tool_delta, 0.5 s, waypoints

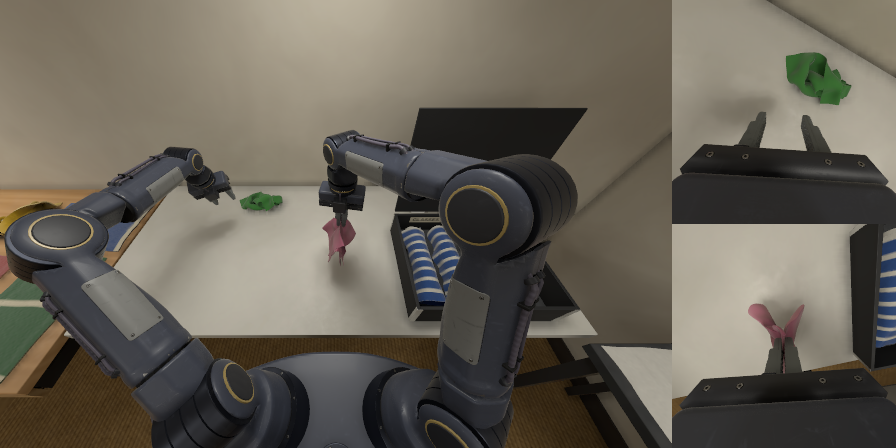R 16 474 424, 0 100 0, 98 0 -18, 3. L -395 538 588, 0 93 38, 94 -13 32, 50. Base. Head 0 49. Camera 686, 0 75 66, 100 0 0

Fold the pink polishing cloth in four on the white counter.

R510610480502502528497 L501500500500500499500 B500499500 E499500
